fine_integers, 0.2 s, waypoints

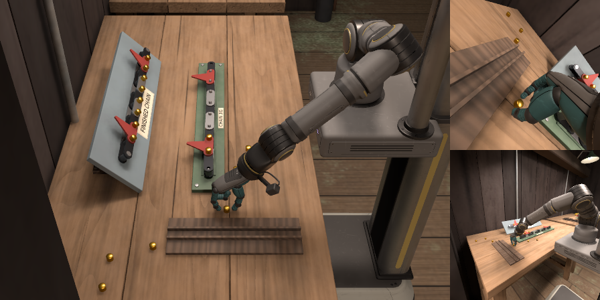R 417 363 14, 0 0 -100, 100 1 0, 13, tips 13 21 104, 13 58 105, 5 37 62. Base. Camera 425 1235 984, 0 -74 -67, -100 0 0
41671,36263,1415,22126,22252,22,1344,1292,2107,10410,1311,5765,10549,514,3658,6189,0,0,0

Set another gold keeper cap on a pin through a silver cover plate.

41670,36256,1365,22091,22240,155,629,1292,2507,10410,1313,5058,10559,508,3616,6133,-4,-5,0
